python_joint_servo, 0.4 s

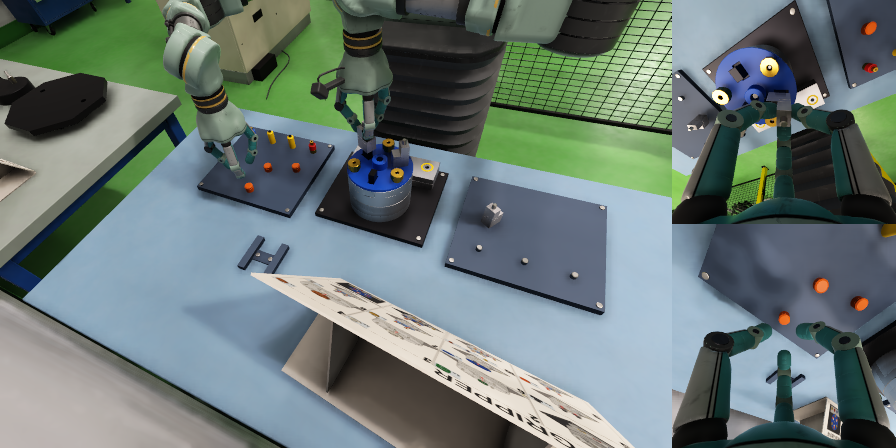R joints 83 48 -81 93 -133 115 87, 530 -299 83, 0 0 -100, -16 99 0, 33, tips 0 -24 147, 21 12 147, -21 13 147. L joints 98 8 -87 100 -120 114 -35, 430 -40 166, 1 0 -100, 1 -100 0, 13, tips 0 15 146, 14 -7 146, -11 -6 145. Torso joints 372. Base. Camera 937 171 590, -52 -32 -79, -41 91 -10
right.servo_j([1.451, 0.842, -1.419, 1.623, -2.313, 2.000, 1.517])
right.gripper.move(0.033)
right.move_thumb(0.000, -0.024, 0.147)
right.move_index(0.021, 0.012, 0.147)
right.move_middle(-0.021, 0.013, 0.147)
left.servo_j([1.706, 0.145, -1.511, 1.745, -2.096, 1.987, -0.607])
left.gripper.move(0.013)
left.move_thumb(0.000, 0.015, 0.146)
left.move_index(0.014, -0.007, 0.146)
left.move_middle(-0.011, -0.006, 0.145)
torso.move(0.372)
base.move(0.000, 0.000, 0.000)

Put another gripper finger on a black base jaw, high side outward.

right.move_middle(-0.020, 0.012, 0.147)
left.servo_j([1.682, 0.147, -1.519, 1.765, -2.122, 1.969, -0.565])
left.gripper.move(0.000)
left.move_thumb(0.001, 0.003, 0.140)
left.move_index(0.003, 0.005, 0.138)
left.move_middle(-0.004, -0.001, 0.141)
